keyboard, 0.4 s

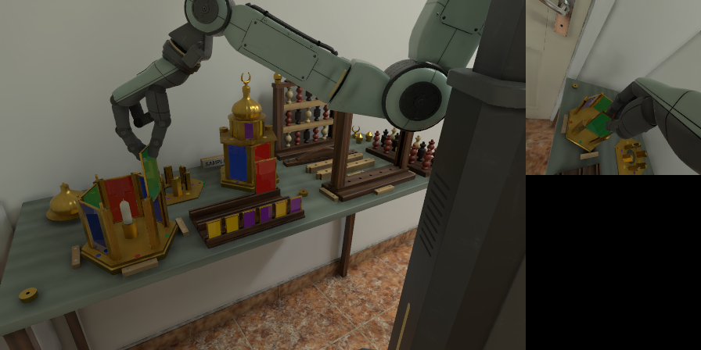R -214 208 547, -5 100 1, -100 -5 2, 0, tips 19 47 148, 30 65 150, 7 65 150, -13 51 67. Base. Camera 423, 0 43 90, 100 1 0

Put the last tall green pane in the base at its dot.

> f49
